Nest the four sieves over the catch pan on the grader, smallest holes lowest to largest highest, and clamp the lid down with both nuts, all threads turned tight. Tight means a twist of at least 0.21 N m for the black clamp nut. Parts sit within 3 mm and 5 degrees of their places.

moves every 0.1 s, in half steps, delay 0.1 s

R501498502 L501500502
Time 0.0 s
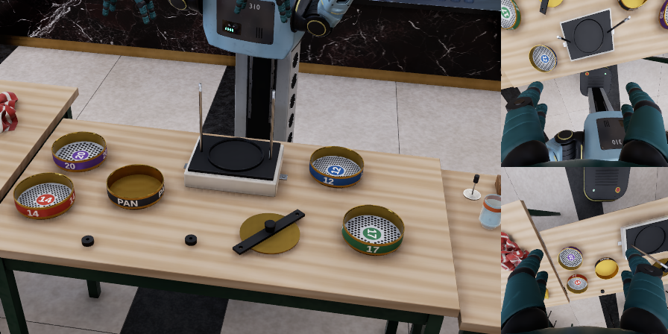C536 R423689688500600500592500462112t519434631i519566631m481566631r481434631e411654761 L516675666499600500408499538112t519566631i519434631m481434631r481566631e581648696

B503501502
B512505508
B524509516
B535514523
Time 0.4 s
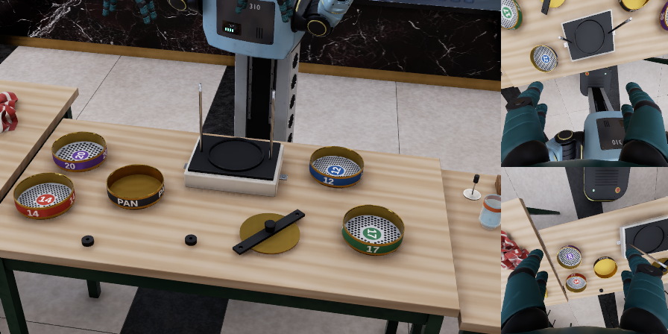C536 R424688687500600500593500463112t519434631i519566631m481566631r481434631e411654758 L517675665499600500407499537112t519566631i519434631m481434631r481566631e581648694

B544518529
B550521534
B553522536
B553522536
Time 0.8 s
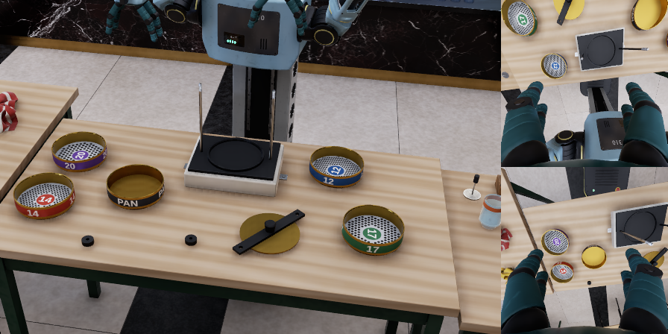C536 R432689655500600500596500472112t519434631i519566631m481566631r481434631e412654731 L527675643499600500404499528112t519566631i519434631m481434631r481566631e587649681

R502498507 B550521534
B544518530
B536515524
B526510517
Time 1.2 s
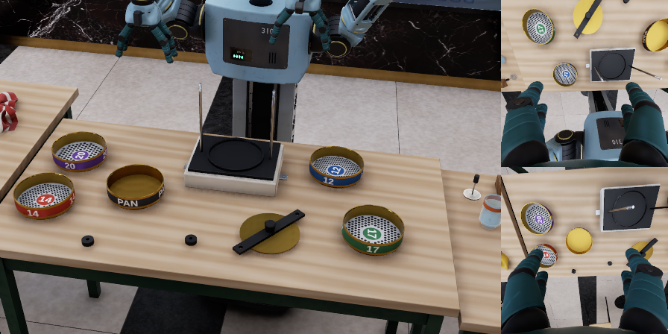C536 R444689626500600501598500481112t519434631i519566631m481566631r481434631e417654698 L539675622499600501402499519112t519566631i519434631m481434631r481566631e596648666

B515506510
hold
hold
hold
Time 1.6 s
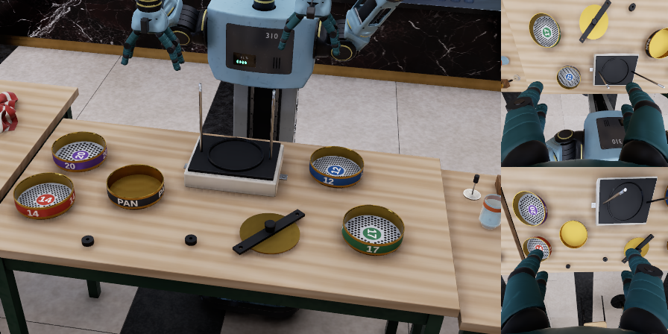C536 R448688619500600500599500483112t519434631i519566631m481566631r481434631e419654687 L543675617499600500401499517112t519566631i519434631m481434631r481566631e600648661

hold
hold
hold
hold
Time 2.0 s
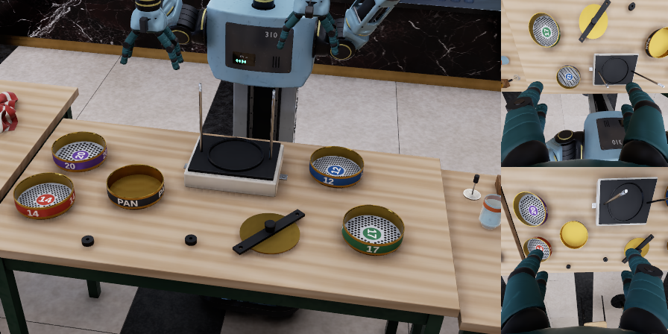C536 R447689619500600500599500483112t519434631i519566631m481566631r481434631e419654687 L543675618499600500401499517112t519566631i519434631m481434631r481566631e599648661

hold
R498508501499508502500t500506500i500494500m500494500r500506500e494508492 L507514506499504502500t500494500i500506500m500506500r500494500e515512490
R493520496501518502500t500512500i500488500m500488500r500512500e487516488 L515532505501508504500t500488500i500512500m500512500r500488500e534526483
R488536492501530504500t500512500e478528481 L528558504502516507500t500488500i500512500m500512500r500488500
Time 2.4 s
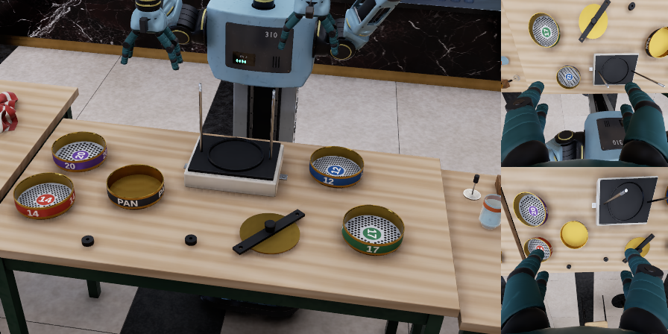C536 R447689619500600500598500481109t519438631i519563631m481563631r481437631e419655687 L543676618499600500402499518109t519563631i519437631m481437631r481563631e600649661

R483548489503538505500t500511500i500489500m500489500r500511500e480528484 L538578507502522507500t500489500i500511500m500511500r500489500
R481554488502544507500t500511500i500489500m500489500r500511500 L543592509502526509500t500489500i500511500m500511500r500489500
R478556489502548507500t500511500i500489500m500489500r500511500 L547598512503526509500t500489500i500511500m500511500r500489500e579570488
R478558489502548507500t500511500i500490500m500490500r500510500e488520484 L547600512505528512500t500489500i500511500m500511500r500489500e577580485
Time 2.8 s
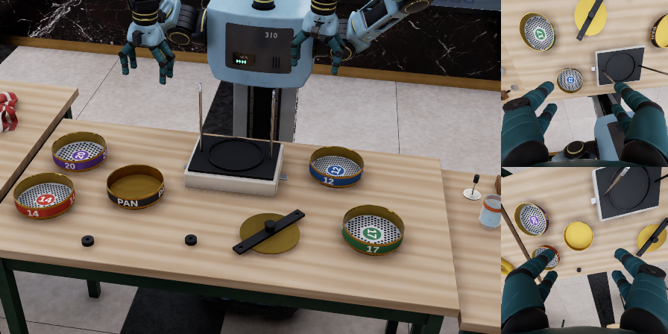C536 R444697617497600502592504460080t519453631i519549632m481549632r481451632e416659684 L549689619495600502405494530080t519547631i519451631m481451631r481549631e611656659

R479558487502548507500t500511500i500490500m500490500r500510500e487524480 L547602512505528510500t500489500i500511500m500511500r500489500
R477560487505548506500t500511500i500489500m500489500r500511500 L547604510505528510500t500489500i500511500m500511500r500489500
R477558487505548506500t500512500i500489500m500489500r500511500 L547602510505528510500t500488500i500511500m500511500r500489500
R477558487505548506500t500511499i500489499m500489499r500511499 L547602512505528510500t500488500i500512500m500512500r500488500
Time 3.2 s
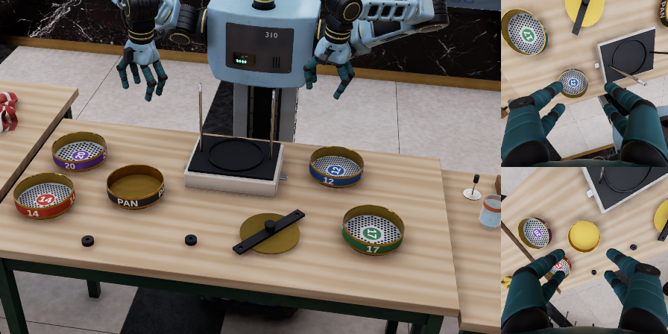C536 R440707614494600506576508436055t519467632i519537632m481537632r481463632e414662682 L557707620489599506411488544054t519534631i519464632m481464632r481536631e623669658

R477558487505548506500t500506499i500488499m500488499r500512499e494524477 L547602512505528510500t500494500i500511500m500511500r500489500
R477558487505548506500t500504500i500494500m500494500r500506500e493528475 L547602512506528508500t500496500i500506500m500506500r500494500
R477558487505548506500i500495500m500495500r500505500 L545602509506528508500t500498499i500503499m500503499r500498499
R475558486505548504500t500503499i500496499m500496499r500504499e493532475 L545602511506528508500t500494498i500507498m500507498r500493498
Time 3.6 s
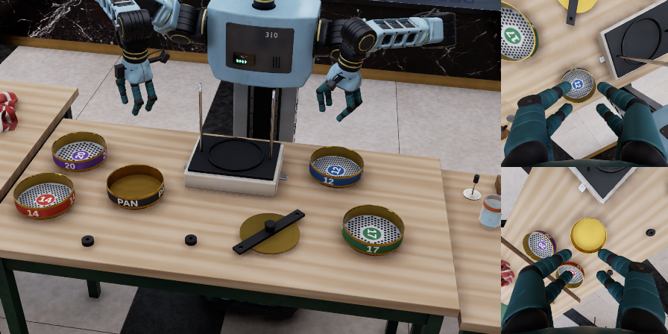C536 R437716612494599510558512420036t519475631i519526631m481526631r481474631e413666678 L564722621485598510419482556035t519525631i519474632m481474632r481526632e632683660

R476558489505550504500t500509497i500487496m500487496r500513496e493534475 L545604511506528508500t500499500i500502500m500502500r500498500
R476558489507550504500t500500501i500499500m500499500r500501500 L545604511508528507500
R476558489508548502500t500498501 L543602509508528507500
R475558486506548502500e493538475 L543602509508526507500
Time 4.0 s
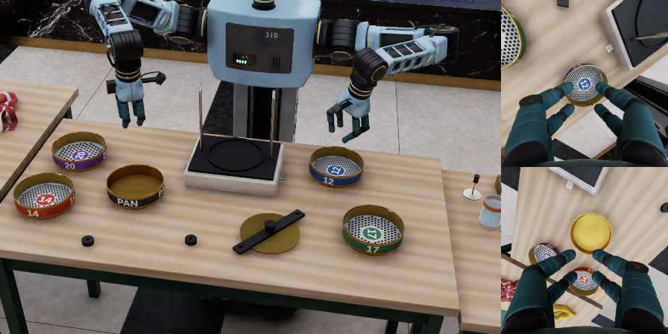C536 R432727609495599517529517406025t519479631i519520630m481520630r481480630e412671674 L572742623482597518432475569030t519523631i519477631m481477631r481524631e638695664

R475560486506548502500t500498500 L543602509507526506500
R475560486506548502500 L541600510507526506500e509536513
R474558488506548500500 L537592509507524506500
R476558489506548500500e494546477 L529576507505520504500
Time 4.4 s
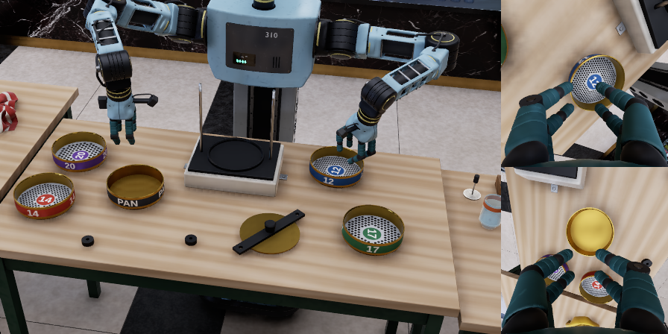C536 R428737607500598521501521402031t519476631i519523631m481523631r481477631e411677670 L579760624481595525445468577031t519523631i519476631m481476631r481524631e640702668

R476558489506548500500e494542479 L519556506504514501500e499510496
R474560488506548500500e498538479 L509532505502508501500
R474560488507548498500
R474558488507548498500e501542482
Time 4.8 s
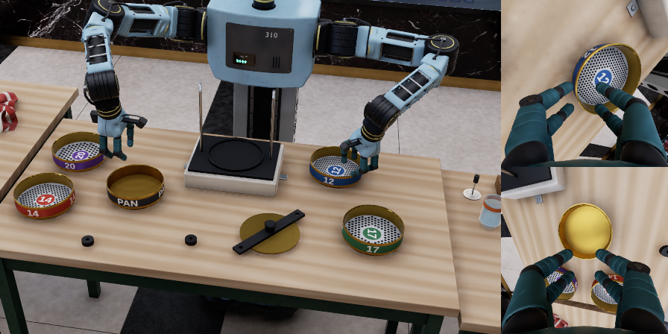C536 R425746605506597525478525406031t519476631i519523631m481523631r481477631e410684667 L583769625482594529451466580031t519523631i519476631m481476631r481524631e640705668

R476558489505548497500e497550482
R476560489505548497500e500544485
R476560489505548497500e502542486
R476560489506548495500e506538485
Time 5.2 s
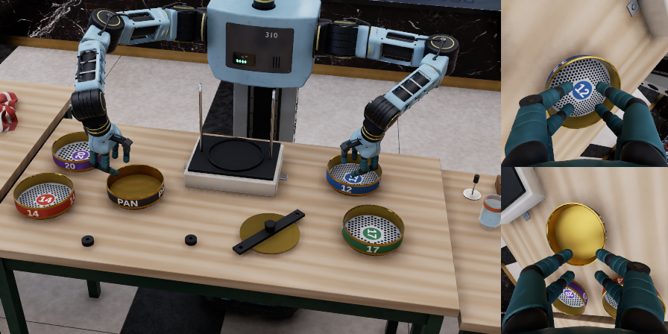C536 R421758602516595526450530419031t519476631i519523631m481523631r481477631e410691664 L583769625482594529451466580031t519523631i519476631m481476631r481524631e640705668

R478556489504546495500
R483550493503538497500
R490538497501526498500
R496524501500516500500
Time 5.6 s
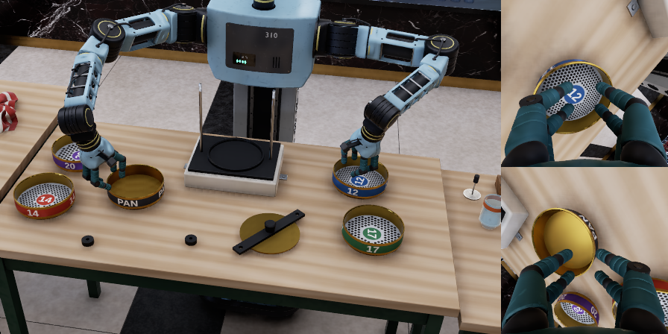C536 R417767600525594523432534435031t519476631i519523631m481523631r481477631e411697662 L583769625482594529451466580031t519523631i519476631m481476631r481524631e640705668

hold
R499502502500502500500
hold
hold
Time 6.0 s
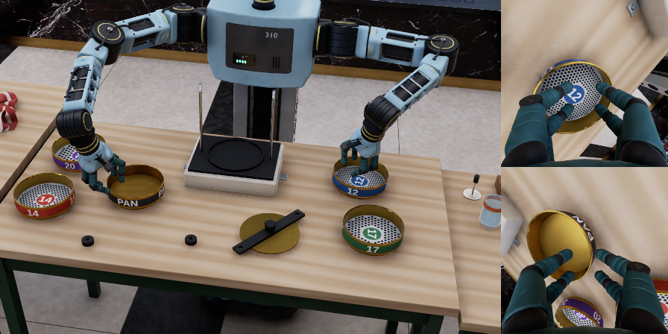C536 R417769600526594522429534438031t519476631i519523631m481523631r481477631e410699662 L583769625482594529451466580031t519523631i519476631m481476631r481524631e640705668

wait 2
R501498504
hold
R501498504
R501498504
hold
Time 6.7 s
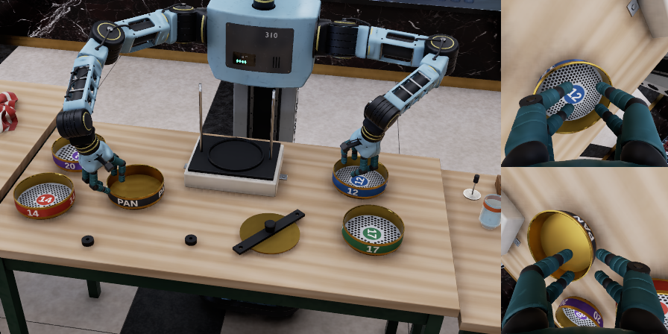C536 R417769600526594522429534438031t519476631i519523631m481523631r481477631e410699662 L583769625482594529451466580031t519523631i519476631m481476631r481524631e640705668

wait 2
R499510502t500505500i500495500m500495500r500505500 L512488493
R499520502 L528478481
R499532502t500505500 L553466463
R501538502t500505500i500495500m500495500r500505500 L567464451
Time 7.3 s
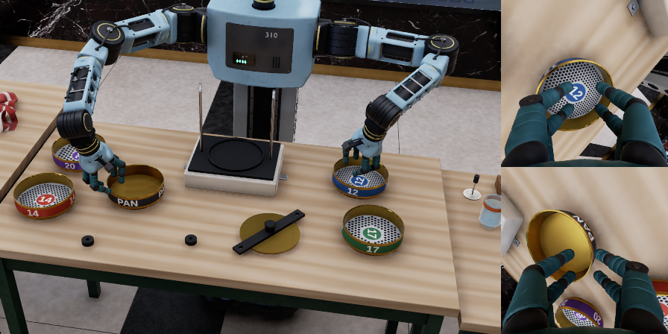C536 R417770600526594523429534438025t519480631i519520631m481520631r481480631e410699662 L584768624482594529451466580031t519523631i519476631m481476631r481524631e640705668

R501542502t500505500i500496500m500496500r500504500 L570478448
R501542502t500505500i500496500m500496500r500504500 L561502455
R499536502t500505500i500495500m500495500r500505500 L542524471499502498500
R499528502t500505500 L523536484
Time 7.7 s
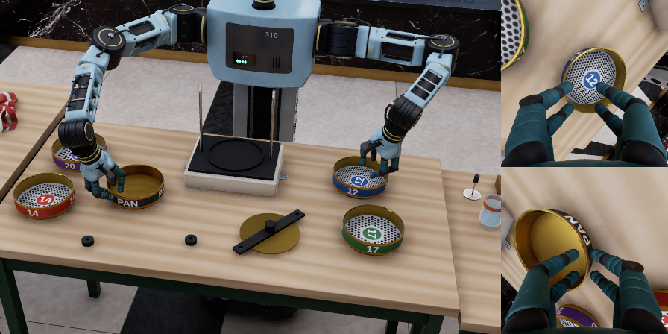C536 R417776600526594523429534438016t519485631i519516631m481516631r481484631e411703661 L594764616481594529452465580031t519523631i519476631m481476631r481524631e640704667

R499518504t500505500i500496500m500496500r500504500 L511528493
Rt500505500i500495500m500495500r500505500 L502516499
Rt500505500
Rt500500499i500495500m500495500r500505500
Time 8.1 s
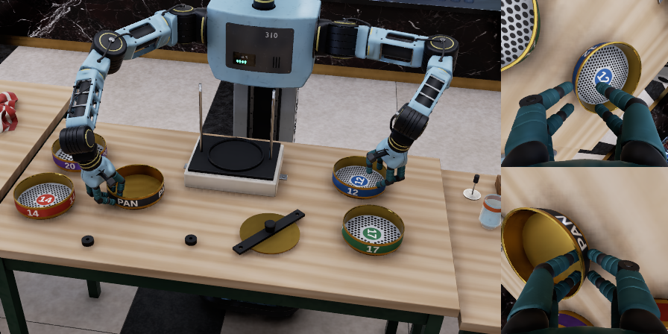C536 R417781600526594523429534438004t519491631i519511631m481511631r481489631e411705661 L599769613483594529452466581031t519523631i519476631m481476631r481524631e639704666

Rt500499500i500501500m500500501r500505500
Rt500507497i500491496m500491496r500508496
Rt500520490i500475485m500475485r500524485
Rt500528482i500462471m500463471r500536471
Rt500529481i500460468m500461468r500538468
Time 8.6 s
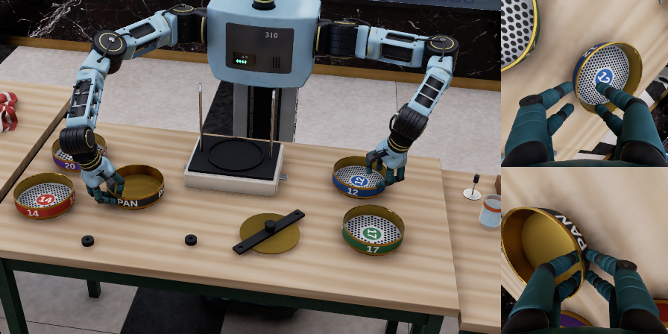C536 R417781601526594522429534438000t518493631i519509631m481508631r481493631e411705661 L598769613483594529452466581031t519523631i519476631m481476631r481524631e639704666

Rt500528481i500461469
R501496502
R501494502
R501482502
R501466502
R499450502
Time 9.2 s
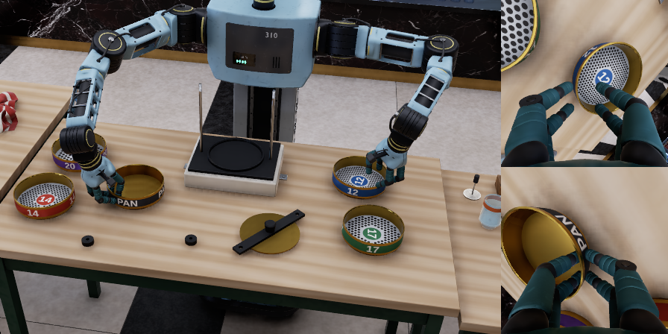C536 R417781600525594522429534438000t518494630i519507630m481506630r481493630e411705661 L598769613483594529452466581031t519523631i519476631m481476631r481524631e639704666

R499442502e500474500
R499442504e500474500
R501450504e501478496
R501468504
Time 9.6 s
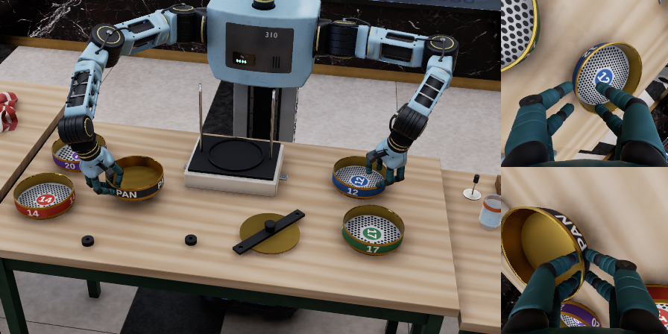C536 R417774600525594522429533438000t518494630i519507630m481506630r481493630e410700662 L598769613483594529452466581031t519523631i519476631m481476631r481524631e639704666

hold
R499494502
hold
hold
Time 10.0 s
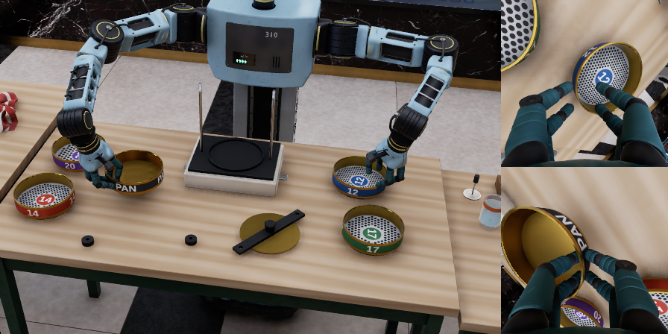C536 R417769600525594522429534438000t518494630i519507630m481506630r481493630e410698663 L598769613483594529452466581031t519523631i519476631m481476631r481524631e639704666

R501498504502500499500
Rt501527481i500462470m500463470r500538467
hold
hold
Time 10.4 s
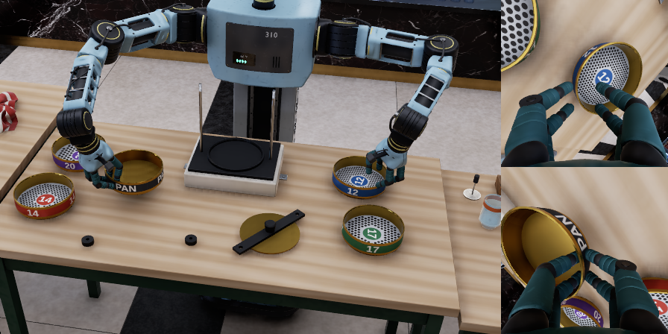C536 R417769600525594522429534438000t518494630i519507630m481506630r481493630e410699662 L598769613483594529452466581031t519523631i519476631m481476631r481524631e639704666

L490482520
L480466538
L473456548
L473458548502500501500
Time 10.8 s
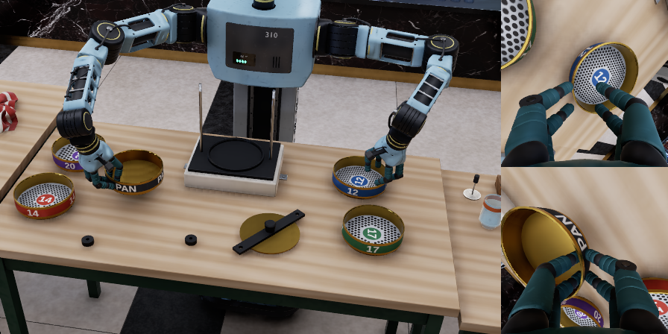C536 R417769600526594523429534438000t518494630i519507630m481506630r481493630e410699662 L597767615483594529452466581031t519523631i519476631m481476631r481524631e640705668

L482470534
hold
L498494508
L499498504
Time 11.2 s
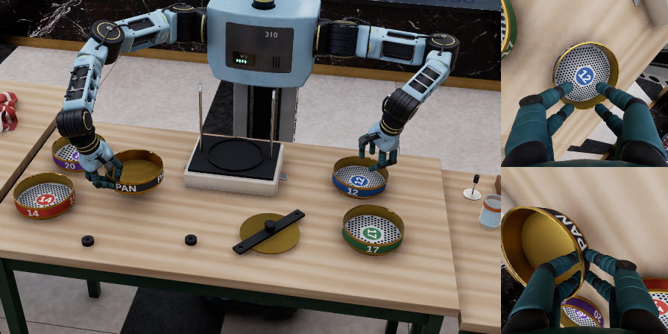C536 R417769601526594523429534438000t518494630i519507630m481506630r481494630e410699662 L594761621483594529452466581031t519523631i519476631m481476631r481524631e641705672

hold
hold
B503503500
B512511500
B524522500
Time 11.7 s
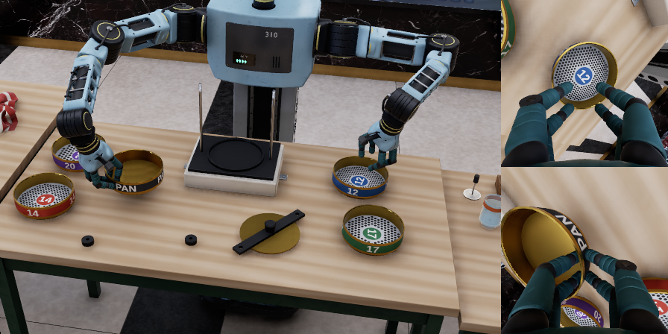C536 R417769600526594523429534438000t518494630i519507630m481506630r481494630e410699662 L594761621483594530452466581031t519523631i519476631m481476631r481524631e641705671

B532528499
B531528499
B523520500
B510509500
